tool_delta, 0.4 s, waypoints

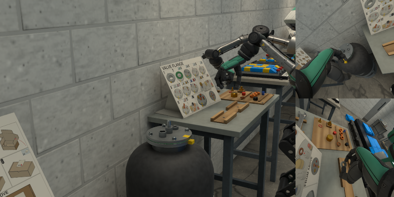R 432 457 1953, 0 100 0, 92 0 40, 8, tips 18 30 107, 18 62 108, 6 45 63, -10 42 56, -22 42 51. L 334 335 1435, 1 100 0, 96 -1 -28, 44, tips 15 -17 125, 24 -76 125, 6 -77 125, -10 -40 66, -22 -39 60. Base. Camera 567, -1 26 97, 100 3 0

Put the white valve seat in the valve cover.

R500499500500500500492t500506497i501493497m500500501r500499501l501499501 L499500500500500500499t500500500r500500500l500500499 B512607511
